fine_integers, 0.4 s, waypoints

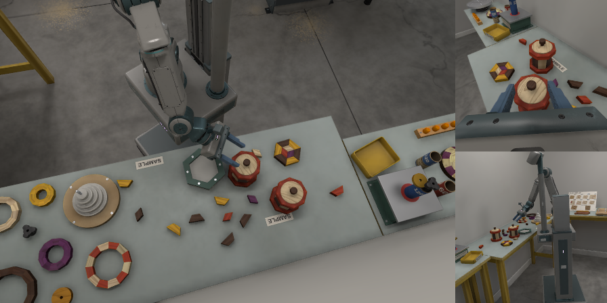R 66 432 173, -46 69 -57, 83 56 2, 60. Base. Camera 364 645 1097, -28 -24 -93, -77 63 6
6632,43151,17266,-10338,-19781,-5652,6034,0,0,0

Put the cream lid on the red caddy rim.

8420,40375,20554,-10327,-19794,-5629,6034,-5,2,0
